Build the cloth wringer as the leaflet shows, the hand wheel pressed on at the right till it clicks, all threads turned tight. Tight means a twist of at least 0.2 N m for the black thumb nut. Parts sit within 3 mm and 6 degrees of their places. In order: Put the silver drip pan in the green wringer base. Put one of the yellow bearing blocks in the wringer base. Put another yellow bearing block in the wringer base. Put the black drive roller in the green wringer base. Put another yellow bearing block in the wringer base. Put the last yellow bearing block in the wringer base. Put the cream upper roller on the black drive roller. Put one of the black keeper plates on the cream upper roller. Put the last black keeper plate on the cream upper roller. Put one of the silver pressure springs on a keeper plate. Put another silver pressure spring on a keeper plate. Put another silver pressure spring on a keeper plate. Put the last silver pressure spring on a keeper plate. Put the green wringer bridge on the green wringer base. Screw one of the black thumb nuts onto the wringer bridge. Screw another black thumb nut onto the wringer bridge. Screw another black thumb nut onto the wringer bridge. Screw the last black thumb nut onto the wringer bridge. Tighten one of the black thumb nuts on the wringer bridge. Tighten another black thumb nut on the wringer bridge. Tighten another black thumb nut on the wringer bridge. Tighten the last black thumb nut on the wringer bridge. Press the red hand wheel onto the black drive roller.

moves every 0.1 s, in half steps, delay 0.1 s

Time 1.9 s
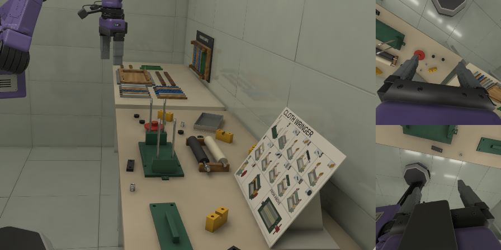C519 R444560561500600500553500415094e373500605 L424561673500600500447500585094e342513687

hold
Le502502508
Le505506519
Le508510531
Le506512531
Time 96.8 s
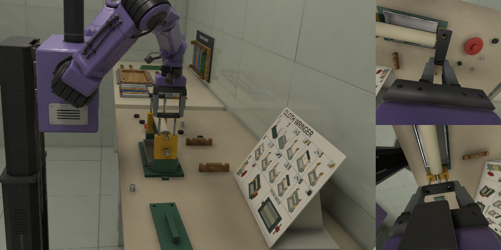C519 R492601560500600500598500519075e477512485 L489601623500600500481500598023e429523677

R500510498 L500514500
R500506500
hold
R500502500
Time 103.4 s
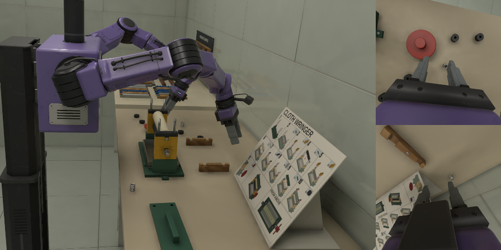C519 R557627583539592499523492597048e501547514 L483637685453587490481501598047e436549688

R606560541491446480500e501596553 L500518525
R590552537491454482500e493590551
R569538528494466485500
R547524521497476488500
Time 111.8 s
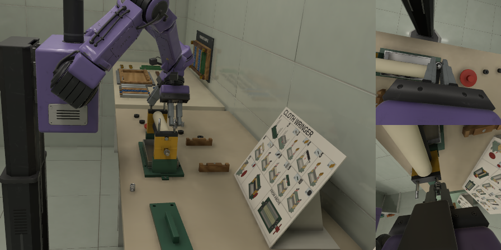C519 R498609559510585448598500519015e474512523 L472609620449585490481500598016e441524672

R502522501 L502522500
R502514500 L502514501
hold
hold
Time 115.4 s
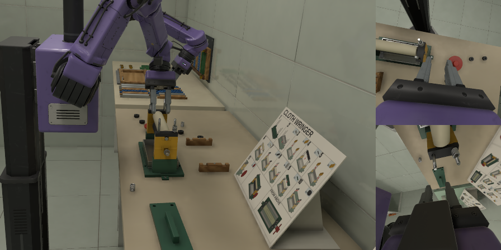C519 R485596548511585449598498518034e465502508 L486595641449586489481501598035e438524674

R460598442499502502506e539524500 L537588604502500501504e528558522
R464614447e545528522 L537596602e532562521
R464620449500502500500e547536538 L535600603502500500504
R464624449e548542550 L534602601
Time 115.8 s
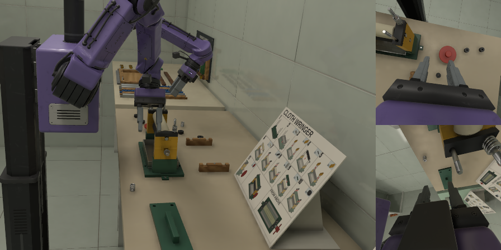C519 R478610538509585448599500517046e471505506 L492608658448585489481501598044e443533677

R465622451e548548560 L534602601
R468612455500502502500 L536602600
R472598462 L536600600
R478572471 L532592593
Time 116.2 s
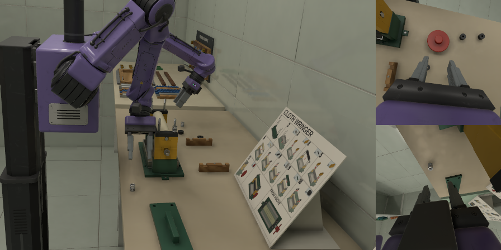C519 R472631530509585448599500516046e479513516 L498624675448585489480501598048e450545678

R484548479502500500500 L527580582
R491524490 L520560561
R497512495 L514540540
L508524523
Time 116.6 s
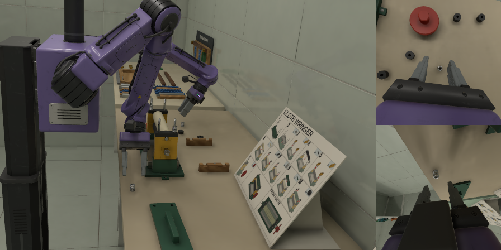C519 R469641526508585448599500515046e482518523 L503638689448585489480501598048e458557675

hold
L501506504
hold
hold
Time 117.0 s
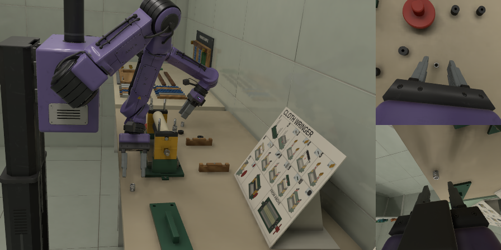C519 R469642525508585448599500515046e482519523 L505641691449585489481501598048e460561674

hold
R500510500 L500510500
R500522500 L500522500
R500540500e517532525 L500540498
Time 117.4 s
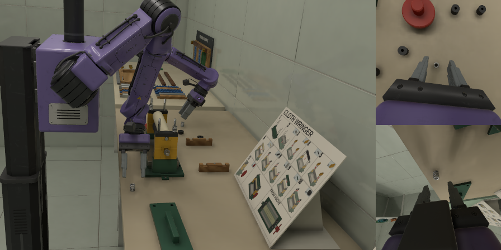C519 R469642525508585448599500515046e483519523 L504642691449585490481500598048e460561674

R498550500 L501552498
R500546498 L501550498
R500536500 L501536498
L500520500
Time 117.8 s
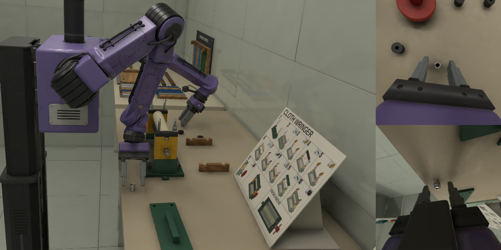C519 R469650525508585448599500515046e485525528 L505650691448585489481500598048e461566672

hold
hold
R500500500502500500460 L500500498501500498460
R500500500500500500460 L500500498500500500460
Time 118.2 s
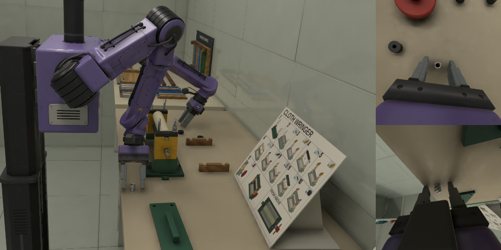C519 R469652525508585448599500515044e486527530 L505651691449585490481500598048e462568671

R500500500500500500471 L500500500500500500460
L500500500500500500500
hold
L500500500500500500479
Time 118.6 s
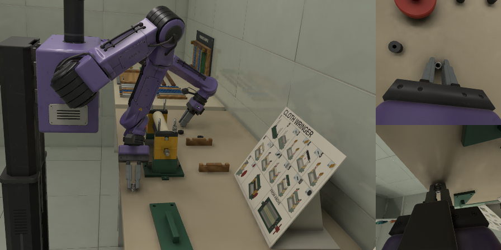C519 R469652525508585448599500515015e486527530 L505652691449585490481500598015e462567672

R500498498 L500496500
R500488498 L500486500
R500472500 L500472498
R503444505500498500500 L495450489
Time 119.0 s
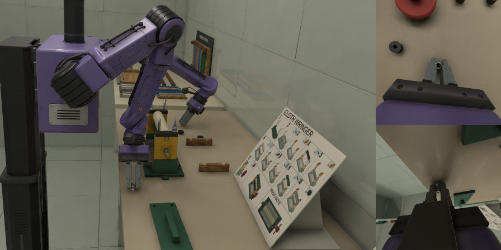C519 R469651525508585448599500515015e485526530 L505651691449585490481500598015e462567672

R505418511500494500500e476438438 L491430473e471440524
R512394522500488500500e466428422 L485414448e460424529
R517378533500484500500e456426416 L477408425
R523368542498478500500e448430416 L472406406
